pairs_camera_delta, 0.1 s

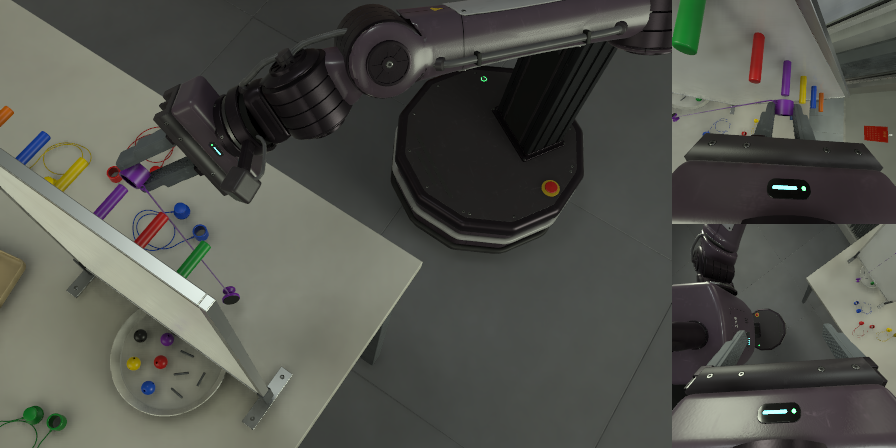R 137 -567 731, 20 70 69, -91 40 -14, 110. L -205 -57 722, -86 30 41, -50 -62 -60, 25. Camera 1168, 0 -38 -93

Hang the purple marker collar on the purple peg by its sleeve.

R: position x=+0 y=+0 z=+0 rotation rx=-0.1 ry=+0.0 rz=+0.0 | L: position x=-8 y=+12 z=-5 rotation rx=+0.0 ry=-0.1 rz=-0.1 grip=-25
